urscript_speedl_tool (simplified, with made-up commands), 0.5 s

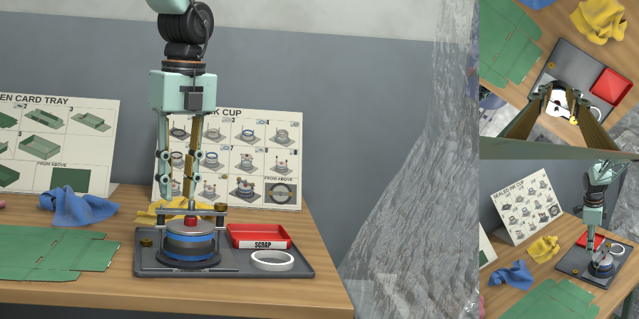R -109 303 1258, 0 100 0, 85 0 52, 38. Camera 451, 1 18 98, 100 -7 0

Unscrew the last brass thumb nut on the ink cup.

speedl(in_tool([-0.135, 0.096, -0.063, 0.00, -0.01, 1.51]), a=5)
rq_move(200)
